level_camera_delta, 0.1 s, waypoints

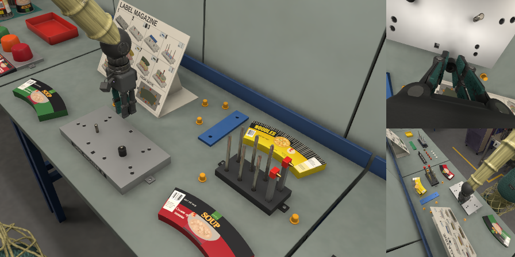R -214 695 901, 0 100 0, -69 0 72, 20. Base. Camera 784, 0 65 76, 100 -1 0

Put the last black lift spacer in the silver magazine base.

R446467469500500500489 B501500500
